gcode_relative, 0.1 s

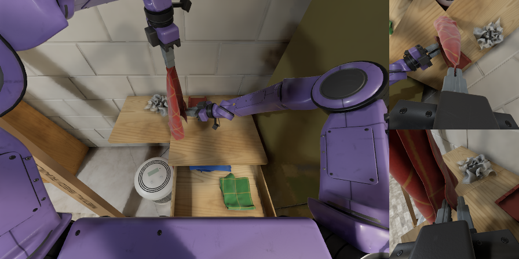R 589 29 1037, 40 79 -46, 89 -45 -1, 15. L 571 85 1301, 21 0 -98, 80 57 17, 2. Base. Head 0 54. Camera 123 0 1530, 58 0 -81, 0 -100 0

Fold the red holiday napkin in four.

T1 G91 G1 X-0.4 Y0.5 Z-0.6 A0.0 B0.0 C0.0 S9.0
T2 G91 G1 X0.0 Y0.0 Z0.0 A0.0 B0.0 C0.0 S0.4
